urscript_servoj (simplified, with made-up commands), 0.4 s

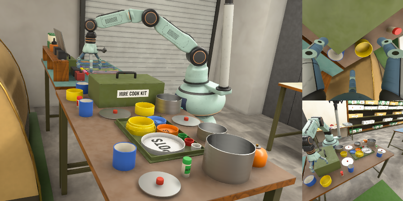R joints 19 45 56 3 72 -42, 600 -203 193, -1 1 -100, 93 38 0, 131, tips 0 -73 147, 63 37 147, -63 36 146. Torso joints 275. Base. Camera 968 1389 490, -43 -86 -28, -90 42 9
servoj([0.3259, 0.7829, 0.9813, 0.0498, 1.2534, -0.7258])
rq_move(21)
set_thumb([0.000, -0.073, 0.147])
set_index([0.063, 0.037, 0.147])
set_middle([-0.063, 0.036, 0.146])
set_torso([0.275])
set_base([0.000, 0.000, 0.0000])

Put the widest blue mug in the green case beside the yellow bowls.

servoj([0.3251, 0.7818, 0.9831, 0.0491, 1.2526, -0.7247])
set_middle([-0.063, 0.036, 0.147])
set_base([0.000, -0.057, -0.0016])
